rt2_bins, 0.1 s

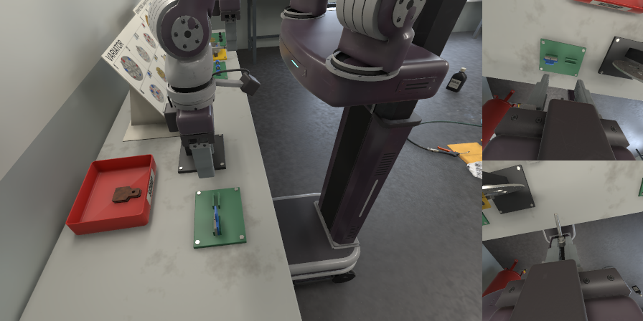R 284 -109 1062, 0 0 -100, -1 -100 0, 12. L 369 287 995, -1 -1 -100, 0 -100 1, 50. Base. Camera 330 632 1303, -5 -73 -68, -99 11 -4

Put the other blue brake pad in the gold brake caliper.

0 128 128 128 128 128 128 255 126 135 114 128 128 128 118 128 128 128
